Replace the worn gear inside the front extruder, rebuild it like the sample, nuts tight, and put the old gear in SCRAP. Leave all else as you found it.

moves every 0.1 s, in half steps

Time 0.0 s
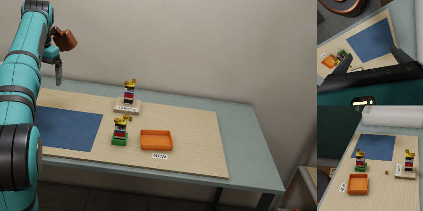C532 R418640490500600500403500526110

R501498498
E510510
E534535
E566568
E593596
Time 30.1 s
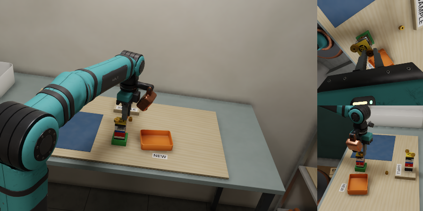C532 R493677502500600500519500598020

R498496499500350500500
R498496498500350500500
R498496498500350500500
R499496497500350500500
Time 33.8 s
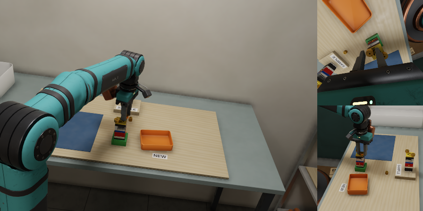C532 R493677502500600500459500409030

R499496498502650499500
R499496498500648500500
R499498499500648500500
R498498499500648500500
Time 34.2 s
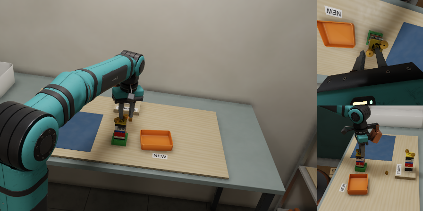C532 R493677502500600500405500469030

R498498499500650500500
R498498498500650500500
R500498498500650500500
R500498498500650498500
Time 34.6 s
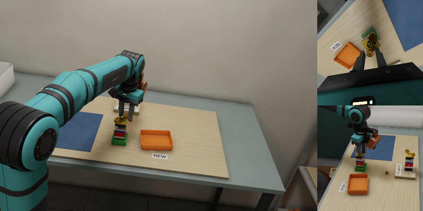C532 R493677502500600500414500550030

R499498498501650497500
R499498498502650499500
R499498499501648499500
R499496497500648500500
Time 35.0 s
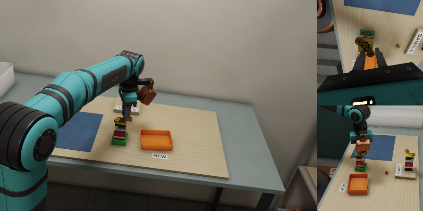C532 R493677502500600500480500598030

R501496498500648500500
R500498498500650500500
R500498498500650500500
R497498499500650500500
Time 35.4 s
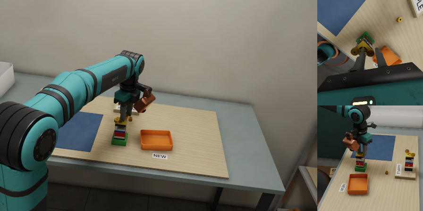C532 R493677502500600500559500581030

R499498498500650500500
R499498499500644500500
R500498500500620500500
R500498500500586500500
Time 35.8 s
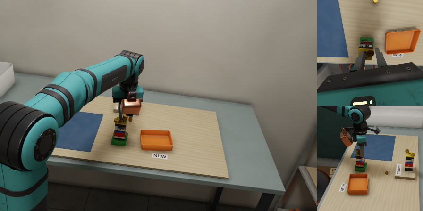C532 R493677502500600500598500518030

R500496500500550500500
hold
hold
R498498498500500500470
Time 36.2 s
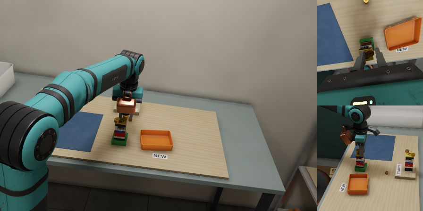C532 R493677502500600500600500502030

hold
hold
hold
R500498498500498500500
R500496498500484500500
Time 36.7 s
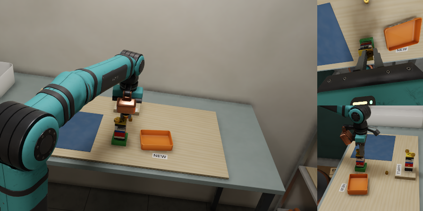C532 R493677502500600500600500503020

R500496498500464500500
R498496498500426500500
R498496498500392500500
R498496498500366500500
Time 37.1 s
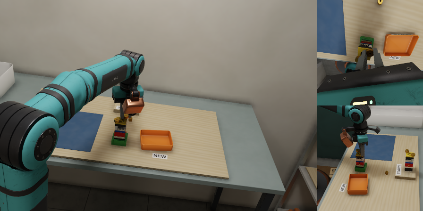C532 R493677502500600500590500543020

R499496497500356500500
R499496497500352500500
R499496499500352500500
R499496498500352500500
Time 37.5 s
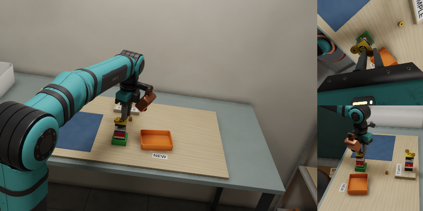C532 R493677502500600500529500596020

R499496498500352500500
R500496498500352500500
R498496498500352500500
R498496498500352500500
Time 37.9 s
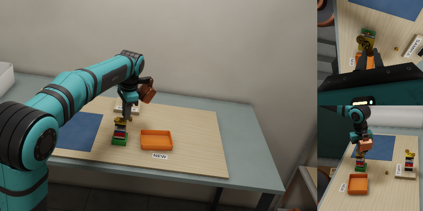C532 R493677502501600500449500586020

R499496497500352500500
R500496497500352500500
R499496499499352501500
R499496498498352501500
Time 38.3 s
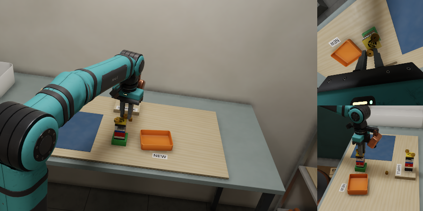C532 R493677502501600500402501521020

R499496498498352501500
R498496498500352500500
R498496498500360500500
R499494497500398500500
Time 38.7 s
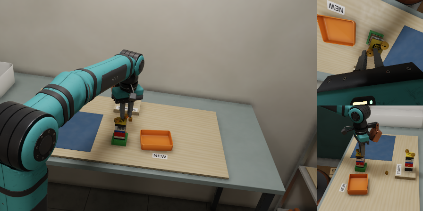C532 R493677502501600500417501444020

R499490497
hold
hold
R499496499500498500500
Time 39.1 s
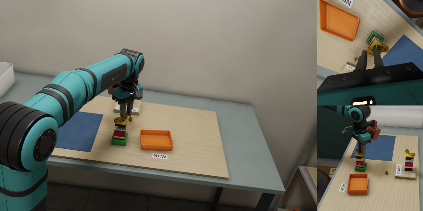C532 R493676502501600500427500432020

hold
hold
hold
R491478497500510500500
R479460499500522500500
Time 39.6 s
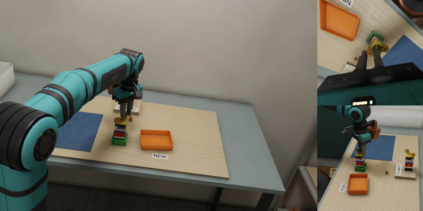C532 R493676502501600500427500432020

R449454502501552501500
R421464503502578501500
R398486505502602501500
R386504505500614500500
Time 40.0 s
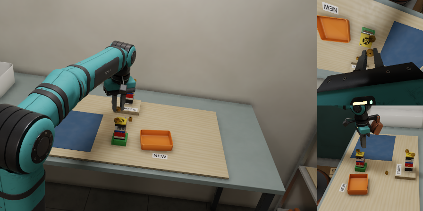C532 R482670503500600500407500462020

R381524505500620500500
R380536505500622500500
R380550505502624502500
R380560506502624502500
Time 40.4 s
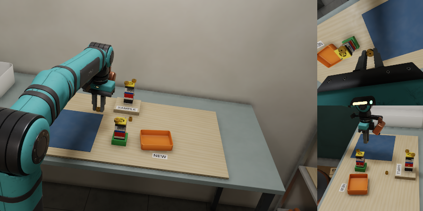C532 R463675504501600500404501528020

R383576505501622502500
R389586506501614502500
R406598504501598502500
R425600502501576501500
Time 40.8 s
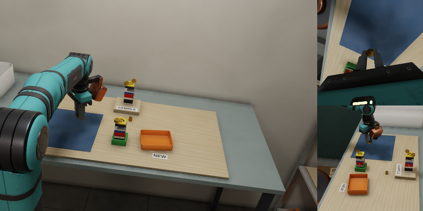C532 R445688505500600500441500580020

R453590500500550500500
R475574499500528500500
R490550497
R497530497
